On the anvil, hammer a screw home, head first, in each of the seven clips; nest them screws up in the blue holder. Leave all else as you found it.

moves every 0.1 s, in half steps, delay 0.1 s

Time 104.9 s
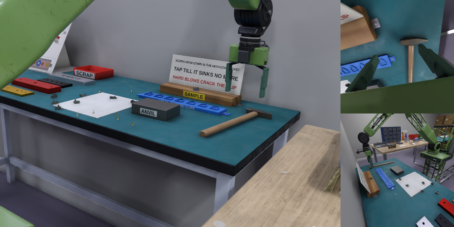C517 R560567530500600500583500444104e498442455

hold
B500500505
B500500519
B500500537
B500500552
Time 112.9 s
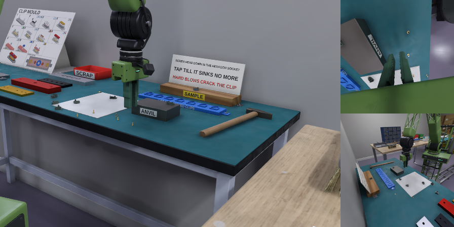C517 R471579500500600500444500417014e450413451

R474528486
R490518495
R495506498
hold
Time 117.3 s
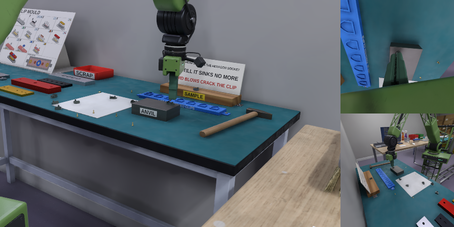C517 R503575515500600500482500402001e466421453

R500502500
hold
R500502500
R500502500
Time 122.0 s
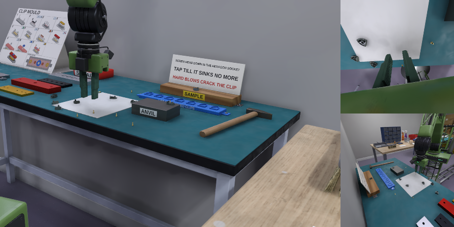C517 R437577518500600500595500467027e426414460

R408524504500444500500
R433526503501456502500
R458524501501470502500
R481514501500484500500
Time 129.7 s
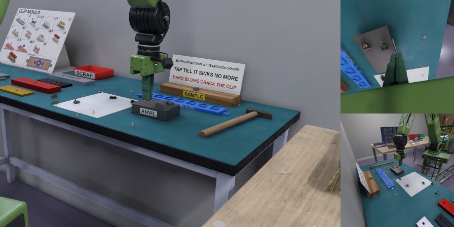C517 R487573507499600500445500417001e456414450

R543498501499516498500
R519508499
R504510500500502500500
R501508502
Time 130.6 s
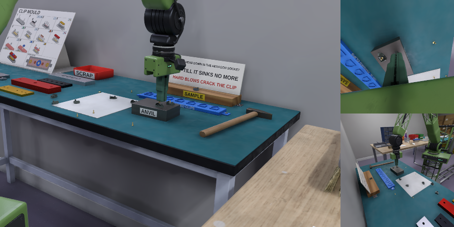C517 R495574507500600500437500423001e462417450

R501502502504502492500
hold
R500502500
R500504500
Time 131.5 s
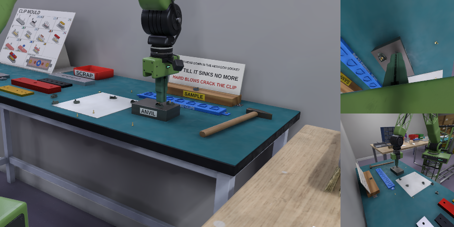C517 R495575508503600501436503423001e461416450

R500502500
hold
hold
R500502500
hold
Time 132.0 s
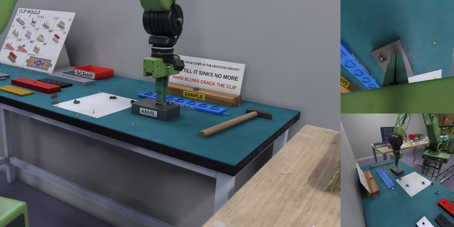C517 R495575508501600499436500423001e461417451

hold
hold
R501500502502500499500
R501500502506500500500
hold
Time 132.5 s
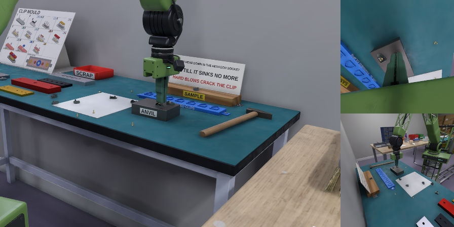C517 R495575508502600500436501423001e461417451

hold
R500500500
hold
hold
hold
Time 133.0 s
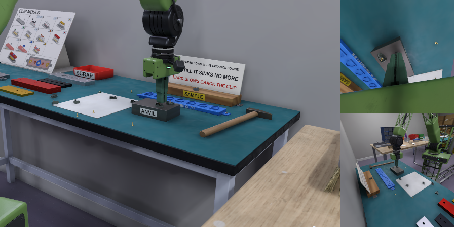C517 R495575508502600502436502423001e462417450

R500500500502500499500
R500500500506500500500
hold
hold
hold
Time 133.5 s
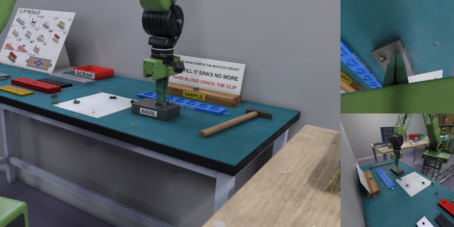C517 R495575508502600505436505423001e462416449

hold
hold
R500504500
R500506500
hold
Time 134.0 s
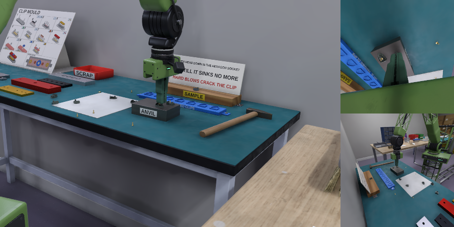C517 R495576508502600505436505423001e462416449

hold
hold
R500500500500500500510
hold
hold
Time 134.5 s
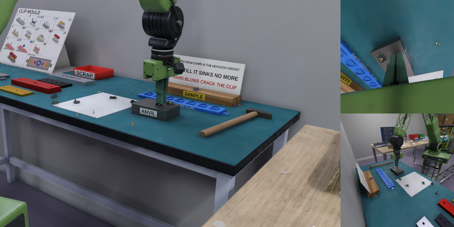C517 R495576508502600505436505423007e462416450

hold
hold
R500500500500500500492
hold
hold
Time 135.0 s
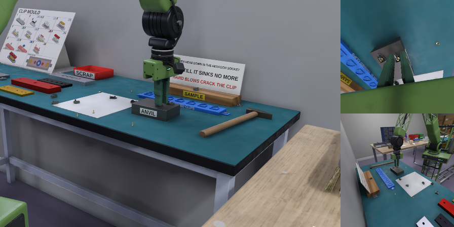C517 R495576508502600505436505423013e462416449

hold
hold
R500494500500500500508
R500490500
hold
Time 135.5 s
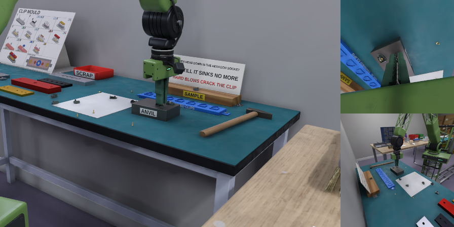C517 R495576508502600505436505423006e462416449

hold
hold
hold
hold
R479492506500500500513
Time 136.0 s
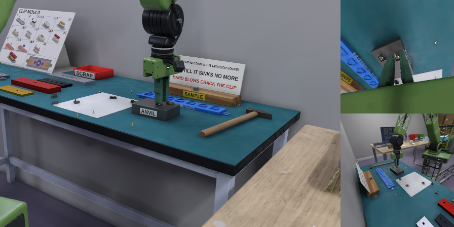C517 R495575508502600505436505423014e461416449

R455484512
R427484521498500501500
R410494527
R398500529498500501500
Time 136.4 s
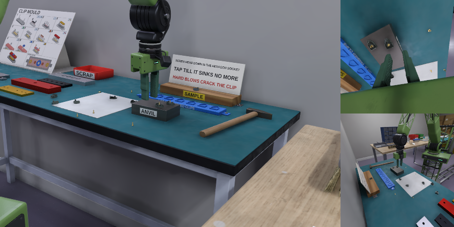C517 R483572511501600504436504423027e455414449

R397502527
R398504529498500501500
R398506531
R398508529499502503500
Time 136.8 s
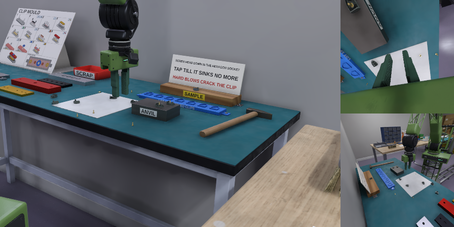C517 R461573517502600503436503423027e441413454

R398510529
R398512529498500501500
R398514529
R398516529498500501500
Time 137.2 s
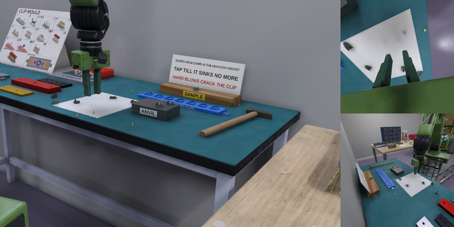C517 R438575524501600501435502424027e428415460

R400518528
R401522528499500503500
R411522524499500503500
R434524518
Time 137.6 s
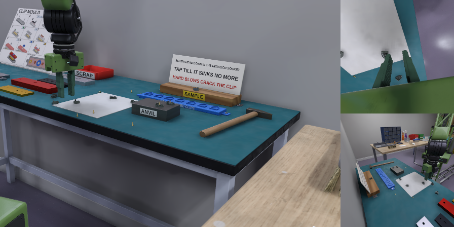C517 R416580530500600500435500424027e414418466

R457524511
R481514507
hold
hold
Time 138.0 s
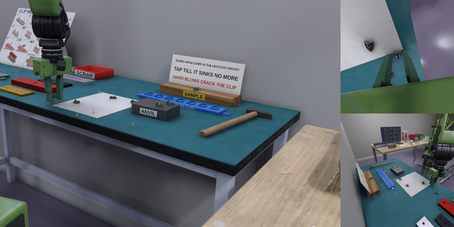C517 R408583532500600500435500424027e408422471

hold
R499502498500512500500
R500506496500522500500
R501510497500520500500
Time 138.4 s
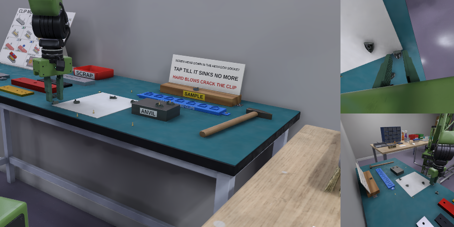C517 R408584532500600500431500428027e408422471

R502512499500512500490
R500510500
hold
hold
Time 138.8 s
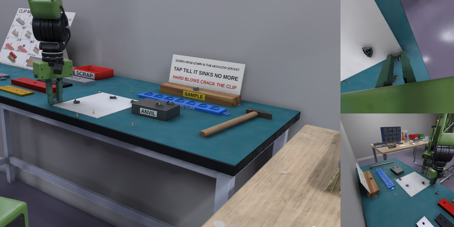C517 R409586532500600500426500433019e408423472

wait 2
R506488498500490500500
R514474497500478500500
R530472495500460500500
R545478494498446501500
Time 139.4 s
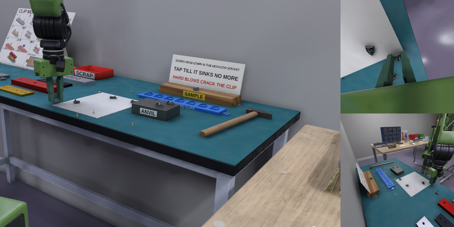C517 R410583531500600500431500427019e409422470

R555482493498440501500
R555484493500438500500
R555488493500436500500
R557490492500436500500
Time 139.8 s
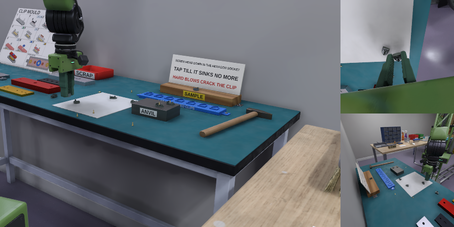C517 R421579530500600500469500405019e416419467

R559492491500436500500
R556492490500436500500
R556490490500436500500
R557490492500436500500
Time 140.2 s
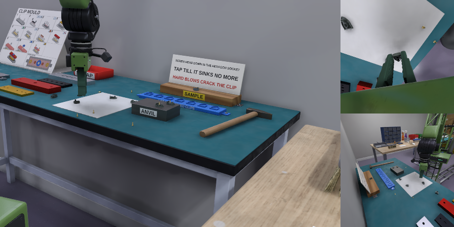C517 R433577528500600500517500401019e424418464

R557492492500438500500
R557494492500438500500
R557494492500436500500
R557494494499436498500
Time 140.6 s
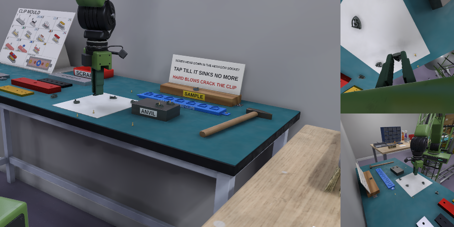C517 R446575526500600500560500420019e431417462

R557494492499436498500
R557494492500436500500
R557496492500436500500
R557496492500438500500
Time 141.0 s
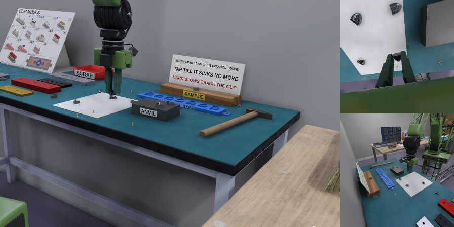C517 R458574524500600500591500458019e439417460

R557496492500438500500
R557496492500436500500
R557498492500436500500
R557498492500436500500
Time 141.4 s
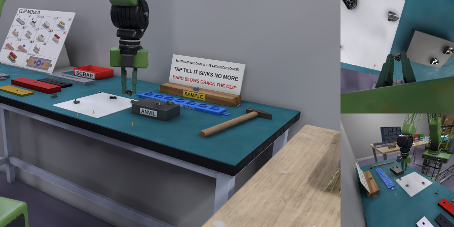C517 R471573523500600500600500505019e446417458

R559500491500436500500
R557500492500436500500
R557502492500438500500
R555504493500438500500
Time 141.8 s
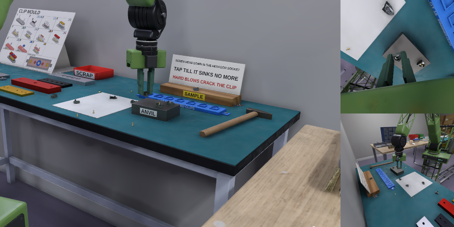C517 R484573521500600500586501551019e454418456

R550510492499444498500
R540512494501454497500
R524516495502470499500
R510520498500484500508
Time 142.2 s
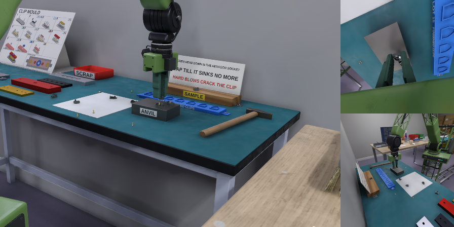C517 R494574519500600500558500582019e460421456

hold
R500506500500498500500
hold
hold
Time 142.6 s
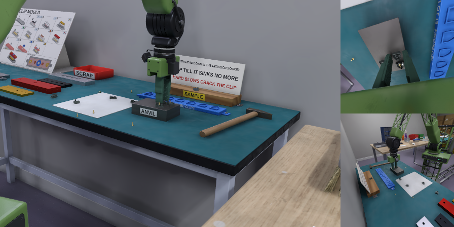C517 R496577519500600500551500586027e462422457

hold
R496480495
R489464487500500500487
R474470463
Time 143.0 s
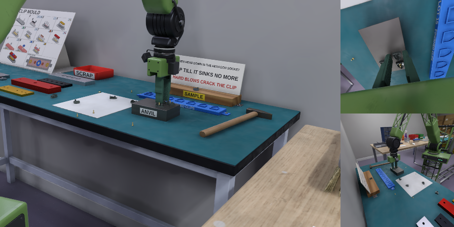C517 R495576519500600500551500586027e461421456

R457490441
R445510424
R440526418
R442538419
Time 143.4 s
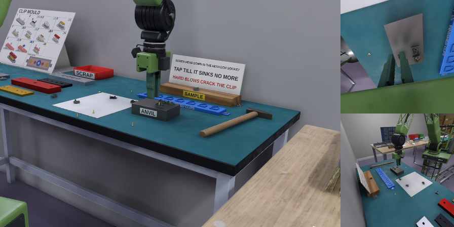C517 R487573507500600500551500586014e456414449

R447540426
R460536444
R474530465
R487516483
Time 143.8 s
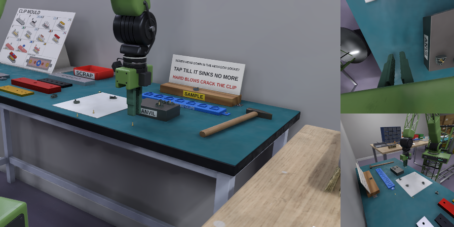C517 R476581491500600500551500586014e454413448

hold
R500500500
hold
R500502500
R502510499500498500500
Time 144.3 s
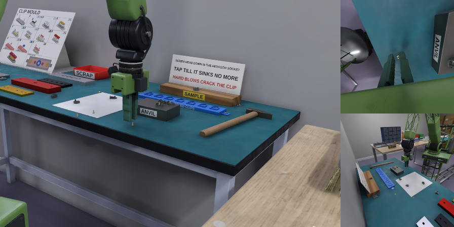C517 R474583489500600500551500586014e454413449

R502518499500494500486
R500514500
R500506500
R500502500
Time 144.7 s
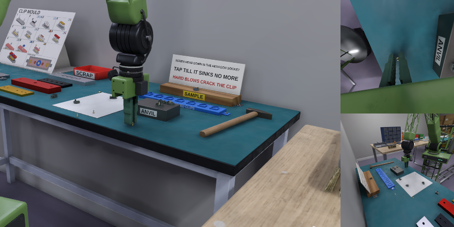C517 R474586489500600500549500587005e455415451

hold
R500504500
hold
hold
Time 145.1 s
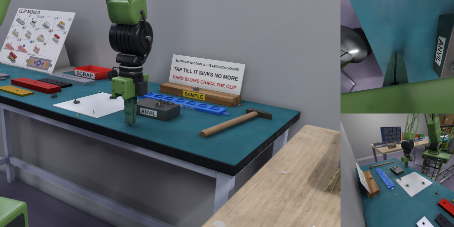C517 R474586489500600500549500587001e455415451

R502486506
R509468514500498500500
R523454534500496500500
R536454557500494500500
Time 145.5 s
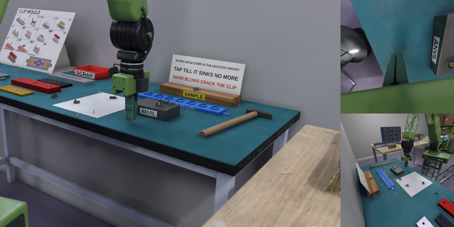C517 R475583490500600500548500588001e454413449

R543458571500492500500
R550466578500492500500
R553474581500492500500
R550482578500492500500
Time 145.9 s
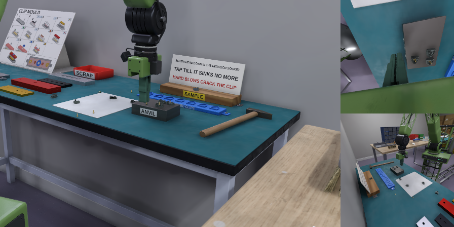C517 R484573505500600499544501590001e455414449

R539496565502494499500
R528508547502496499500
R515512524
R505512507500498500500
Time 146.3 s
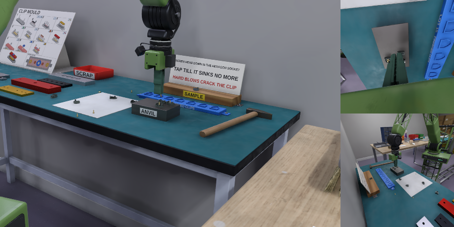C517 R493572519500600499539501592001e459419454

R501510502
R500508500
hold
hold
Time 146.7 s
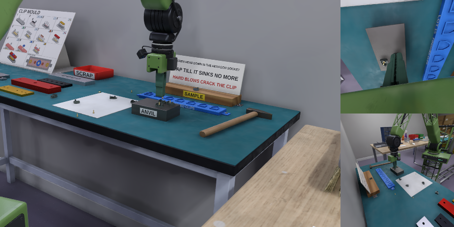C517 R494574520500600499539501592001e460421456

hold
R498502501500506500500
R498502501499510503500
R498502501499508503500
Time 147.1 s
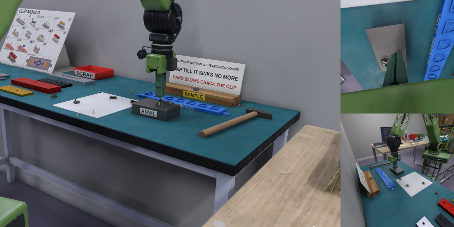C517 R493575520500600499541501591001e460421456

R500504500
hold
hold
R500502500
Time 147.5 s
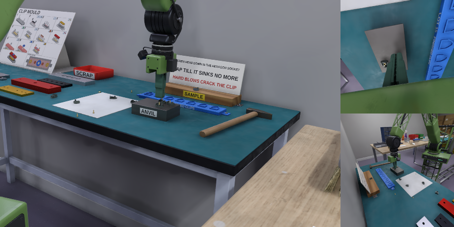C517 R493575520499600499543501590001e461421457

hold
hold
hold
R500500500503500501500
R500500500506500504500
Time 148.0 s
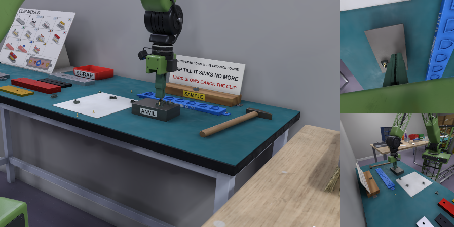C517 R493575520499600499543501590001e461422457

hold
hold
hold
hold
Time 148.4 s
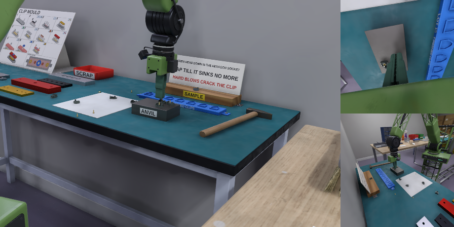C517 R493575520497600502543500590001e461421456

hold
R500500500499500503500
R500500500500500504500
hold
hold
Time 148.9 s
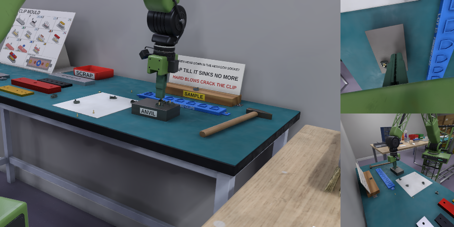C517 R493575520495600501543501590001e462422456

hold
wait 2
R500504500
R500506500
hold
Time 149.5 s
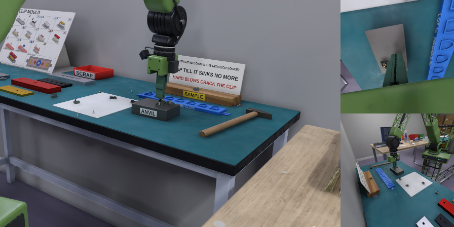C517 R493576520495600501543501590001e462422456

hold
hold
R500500500500500500510
hold
R500500500500500500504
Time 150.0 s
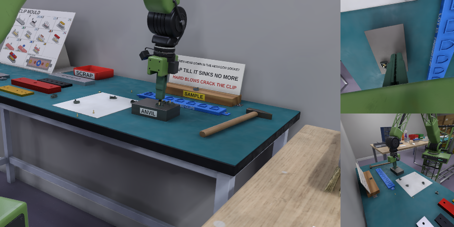C517 R493576520495600501543501590005e462422456

hold
hold
hold
hold
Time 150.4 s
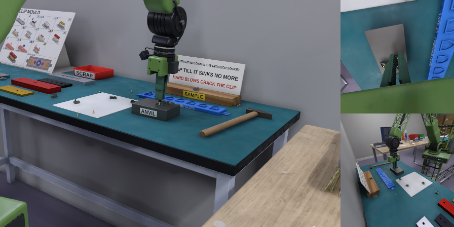C517 R493576520495600501543501590008e462422456

hold
R500496500500500500506
R500492500
R500492500
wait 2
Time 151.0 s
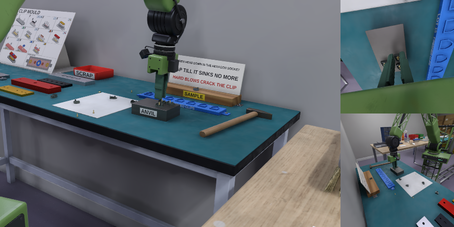C517 R493575520495600501543501590014e462421456

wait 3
R480496497
R455492493499498498500
R428494488
R410504486499498498500
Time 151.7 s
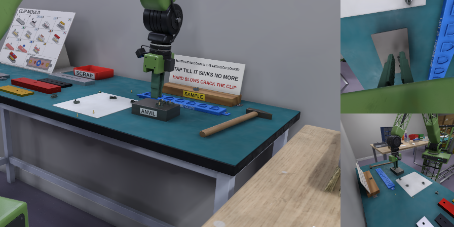C517 R489574519495600501543501590014e459420455

R401510485499498498500
R401514485499498496500
R402514483
R403518485499498498500
